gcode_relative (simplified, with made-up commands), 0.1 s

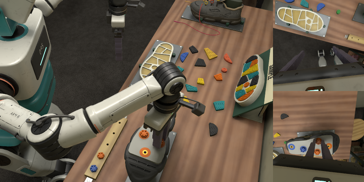R 553 -320 196, 0 0 -100, -58 -82 0, 24. L 418 137 185, 0 0 -100, 0 -100 0, 128. Base. Camera 463 -767 897, 2 68 -74, 100 -1 2

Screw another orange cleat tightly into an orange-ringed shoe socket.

T1 G91 G1 X-0.5 Y-0.7 Z0.0 A-0.1 B-0.1 C-12.1 S15.5
